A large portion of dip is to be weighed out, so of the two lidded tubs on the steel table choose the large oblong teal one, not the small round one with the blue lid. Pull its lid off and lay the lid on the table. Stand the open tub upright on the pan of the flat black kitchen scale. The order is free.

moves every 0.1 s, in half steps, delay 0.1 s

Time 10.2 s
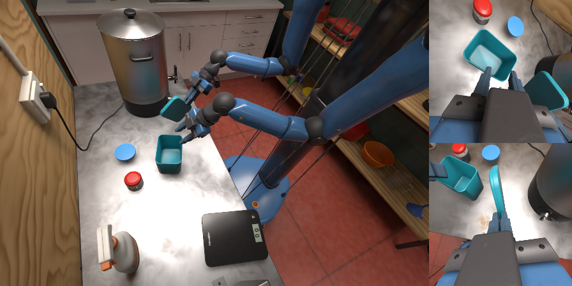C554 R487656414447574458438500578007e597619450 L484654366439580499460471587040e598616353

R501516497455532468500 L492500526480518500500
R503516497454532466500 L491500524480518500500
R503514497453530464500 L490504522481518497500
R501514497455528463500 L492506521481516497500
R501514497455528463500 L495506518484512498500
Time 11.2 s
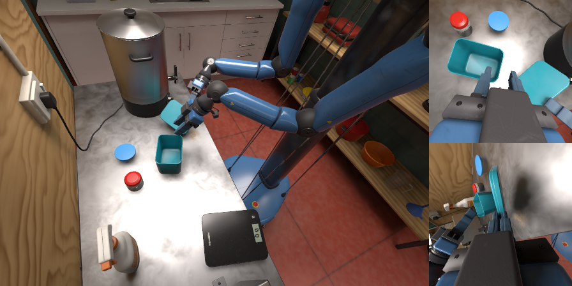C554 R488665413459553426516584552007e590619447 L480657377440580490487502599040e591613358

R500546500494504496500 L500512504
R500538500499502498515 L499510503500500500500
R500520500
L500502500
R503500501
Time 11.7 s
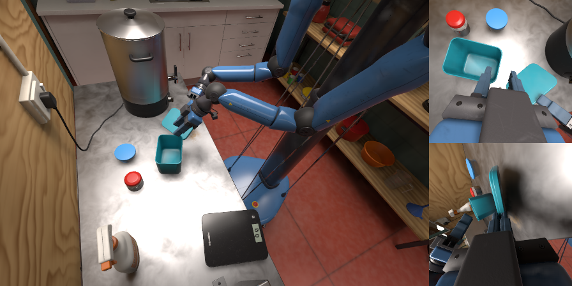C554 R488675412460550423524587544009e587620448 L480660378440580490488504599040e591613359

hold
R500500500
hold
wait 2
R502510504 L497512497500506500500
R505520506 L492524493500512500500
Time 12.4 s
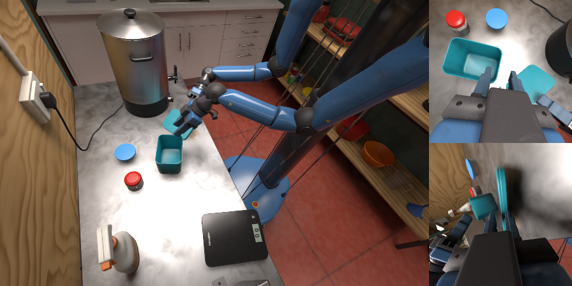C554 R488675412459550423523587544022e587620448 L480660378440580490488504599040e591613359

R503526507 L485530491500510500500
R503528507 L480534494500508500500
R502528505 L479532496
R502524505 L479526498
R502516504 L484520498
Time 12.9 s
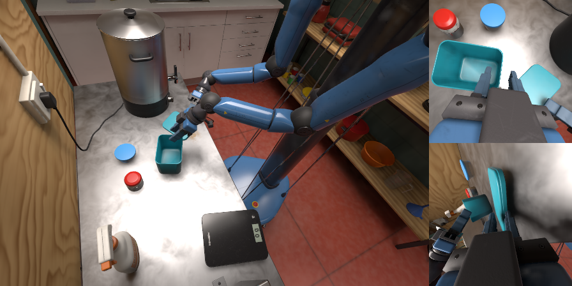C554 R489683414460550423523587544022e585620448 L475668376440580495496504600040e587612358

R501508502 L488514499
hold
R502500499 L500500500
L500498500500500500460
L500500500
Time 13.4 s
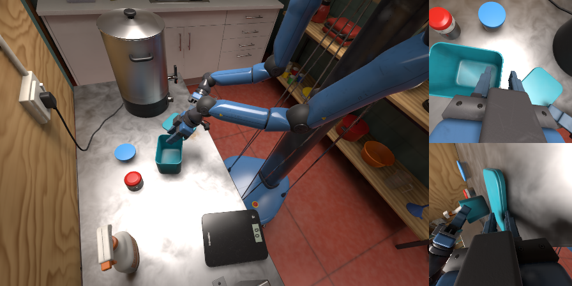C554 R489685415459550423523587544022e584620448 L473672376440580495496504600040e584610359

hold
hold
hold
R500500500
hold
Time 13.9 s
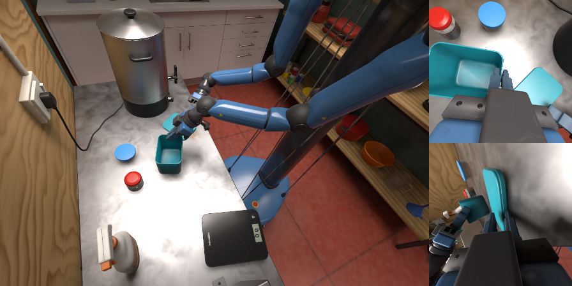C554 R489685414460550423523587544022e584620448 L472672376440580495496504600007e584610359

hold
R502498504 L500496500
R508496514 L500484500
R514490527 L502468499
R517472534 L505458496
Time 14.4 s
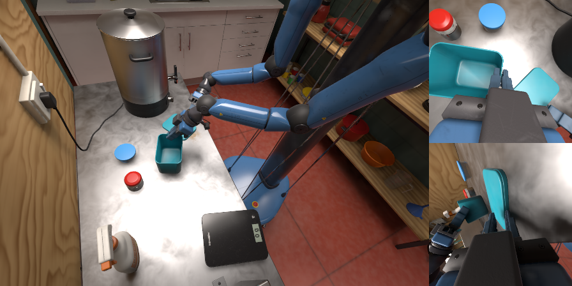C554 R491685417460550423524587544022e585620448 L472670376440580495496504600006e584610359

R520452535 L508454490
R517444528 L509460485
R511444519 L509470485
R507452515 L505482491
R505464511
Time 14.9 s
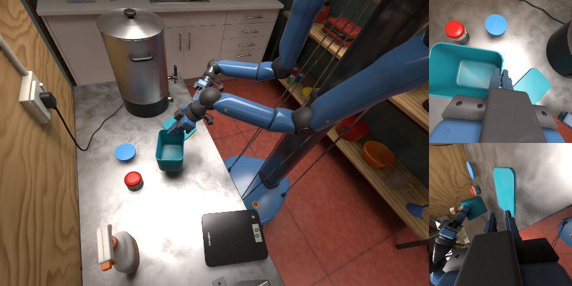C554 R495671425459550424523586544022e591619445 L475659373440580495496504600006e587612357

R502480505 L500500500
R501494502 L500500500
hold
hold
L520496476
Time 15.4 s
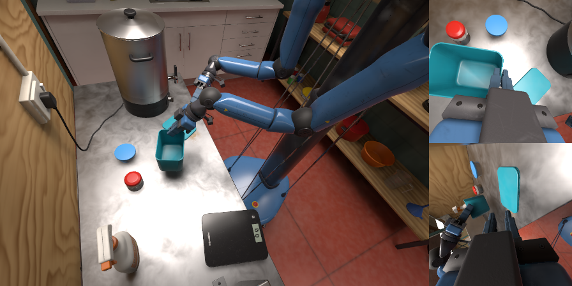C554 R495668426460550423524587544022e592619445 L475659373440580495496504600006e588612357

L541494449500498500500
L554494430500496500500
L562494419
R502498499 L569494414498496501500
L570496412498496501500
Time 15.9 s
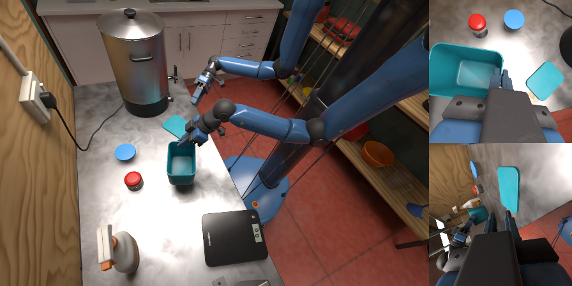C554 R495668426460550423523587544022e592619445 L488658356440580494494504600006e600617351

L568498412500496500500
L568498412500496500500
L568498412497496499500
L568500412497496499500
L567500411500496500500
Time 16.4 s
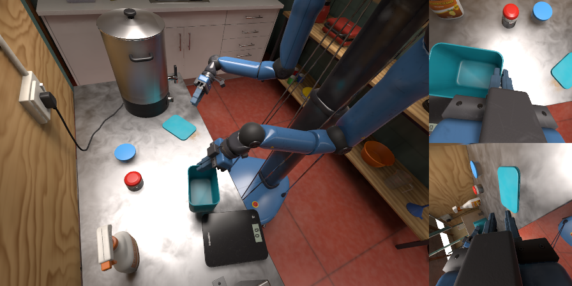C554 R495668426460550423523587544022e592619445 L507657331440580491491504600006e619620348

L568500412500496500500
L567502415497496499500
L563506417497496499500
L555512427
L544518443
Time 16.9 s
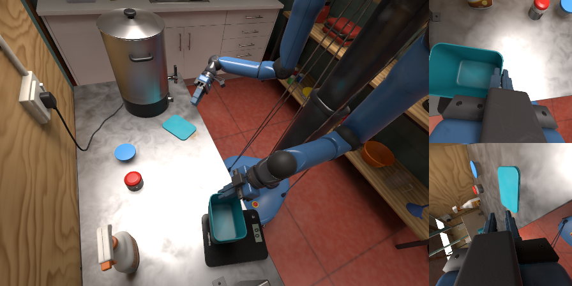C554 R495668426460550423523587544022e592619445 L525658308440580490488504599006e630620351

L529524463
L515526480
L507516492
hold
hold
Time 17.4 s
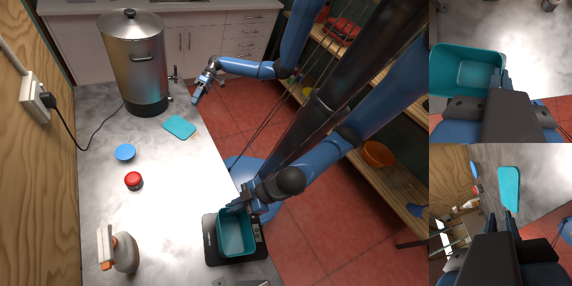C554 R495668426460550423523587544022e592619445 L531664300441580489488504599006e630619353

hold
L500508500
L500518500
L500518500
L500512500
L500506500
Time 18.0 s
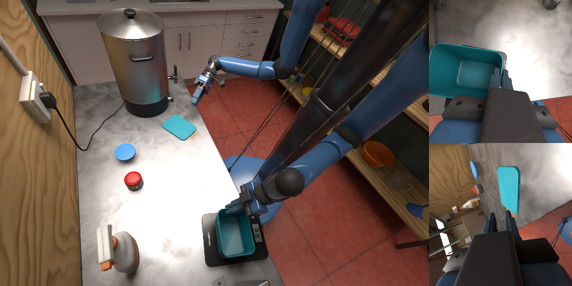C554 R495668426460550423523587544022e592619445 L531666300441580489488504599006e631619353

L500504500
hold
hold
L500502500500500500524
hold
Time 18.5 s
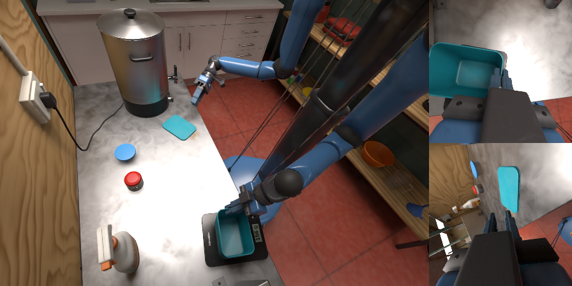C554 R495668426459550423523587544022e592619445 L531667300441580489488505599006e631619353

hold
hold
L500498500
hold
L503496501
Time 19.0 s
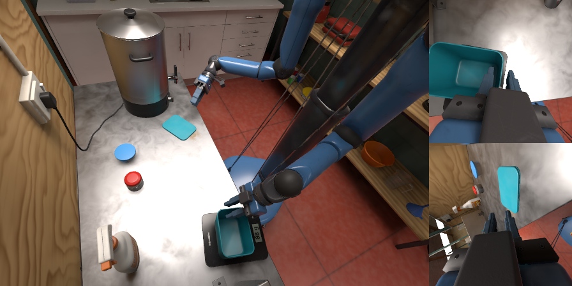C554 R495668426460550423523587544022e592619445 L531668300441580489488505599030e631619353

L514482502
L527464506
L531442510
L529426515
L517422519
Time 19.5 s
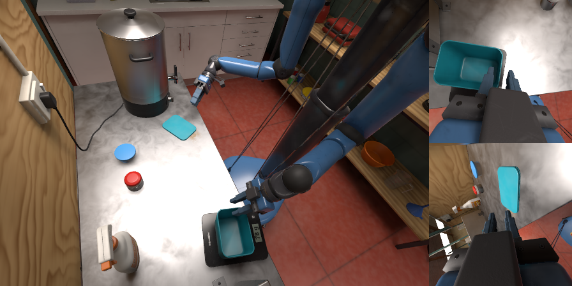C554 R495668425460550423523587544022e592619445 L536660302441580489488505599030e634619356

L506426519
L499438518
L497454512
L498476505
L499492503
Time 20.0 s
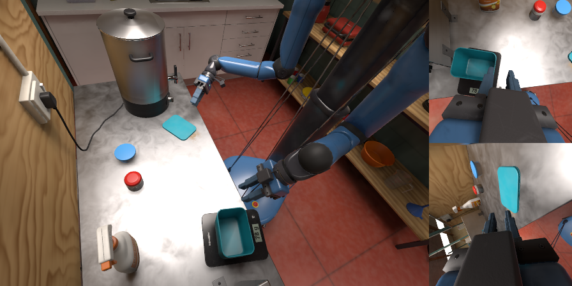C554 R495668426459550423523587544022e592619445 L538642306441580489488505599030e635619357

hold
hold
hold
hold
hold
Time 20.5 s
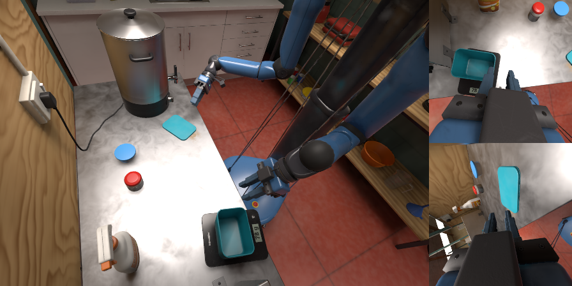C554 R495668426459550423523587544022e592619445 L538641307441580489488505599030e635619356

hold
hold
hold
hold
hold
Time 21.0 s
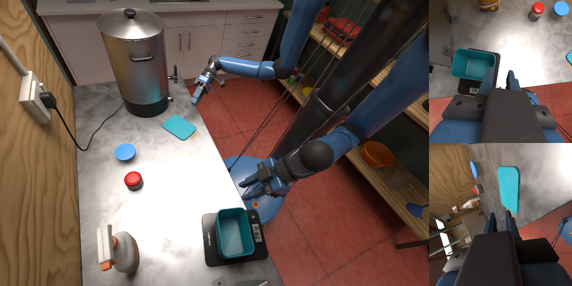C554 R495668426460550423523587544022e592619445 L538641307441580489488505599030e635619356

done
